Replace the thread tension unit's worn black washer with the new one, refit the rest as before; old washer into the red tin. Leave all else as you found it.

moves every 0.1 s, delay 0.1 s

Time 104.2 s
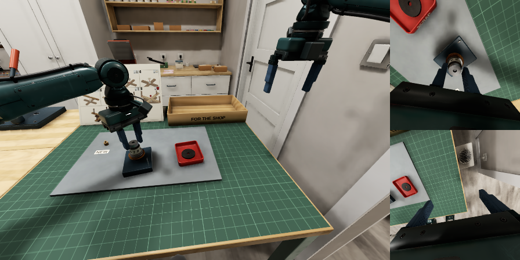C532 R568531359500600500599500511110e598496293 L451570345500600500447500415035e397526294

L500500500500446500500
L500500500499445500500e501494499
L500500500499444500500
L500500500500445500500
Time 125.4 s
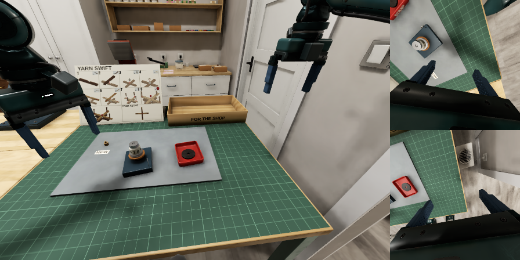C532 R568532359500600500599500511110e598497293 L431549320500600501443501418090e379519271

hold
hold
hold
hold
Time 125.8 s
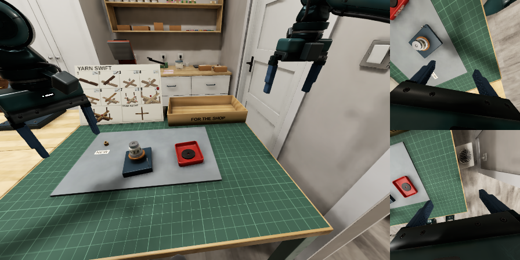C532 R568532359500600500599500511110e598497293 L431549320500600500443500418090e379519271

hold
hold
hold
hold
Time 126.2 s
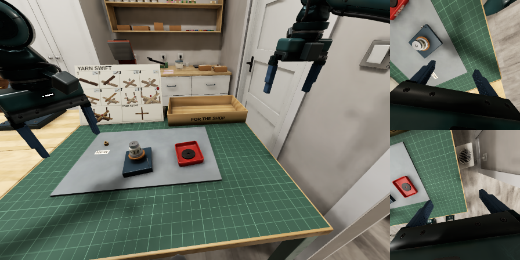C532 R568532359500600500599500511110e598497293 L431549320500600500443500418090e379519271

done
